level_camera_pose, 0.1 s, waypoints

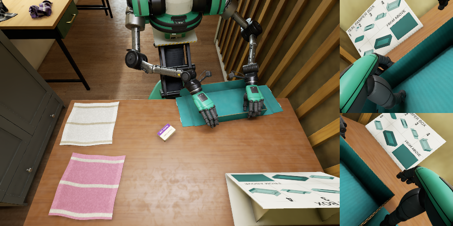R 186 711 440, 18 94 -29, 50 -34 -79, 96, tips 15 -12 123, 21 106 124, 4 106 125, -13 107 122, -28 104 102. L 405 748 496, 0 91 -41, -4 41 91, 42, tips 16 -23 123, 21 -82 125, 4 -79 125, -12 -75 122, -27 -88 109. Base. Camera 774, 0 84 55, 100 0 0
R547678360518594471550466421096t500500500i500500500m500500500r500500500l500500500 L601687374500591459496541591042t500500500i500500500m500500500r500500500l500500500 B500500500

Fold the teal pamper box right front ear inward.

R542670367518594471550466420096m500500501 L601690374500591459496541591049t500508501i500502500r500501500l499498499
